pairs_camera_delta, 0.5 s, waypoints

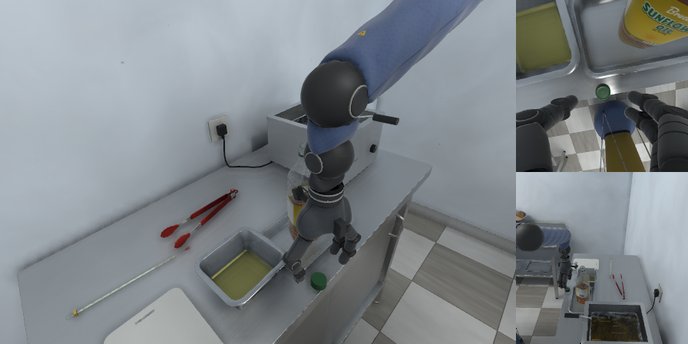R 132 193 558, 8 83 55, 88 -32 36, 82, tips 0 -53 176, 15 53 178, -15 52 178. Camera 551, -8 -84 -54

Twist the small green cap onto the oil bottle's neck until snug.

position x=+4 y=+32 z=+22 rotation rx=+0.0 ry=+0.0 rz=+0.1 grip=-22 thumb thumb_x=+0 thumb_y=+9 thumb_z=+0 index index_x=+0 index_y=-10 index_z=+0 middle middle_x=+0 middle_y=-9 middle_z=+1
